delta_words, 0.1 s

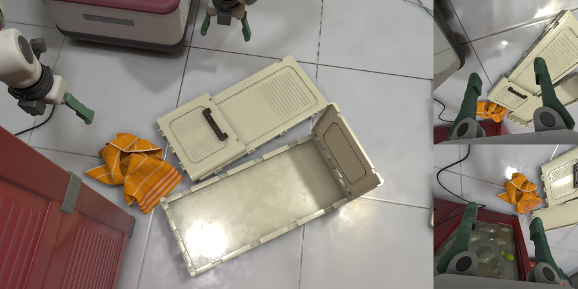R -319 695 314, 0 100 0, 99 0 -16, 100. L 22 825 602, 0 100 0, 99 0 -16, 100. Camera 1003, 0 94 33, 100 0 0

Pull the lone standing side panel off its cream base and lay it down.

R right 1 down 1 away 1 tipaway 0 close 13 L near 1 ccw 1 close 3
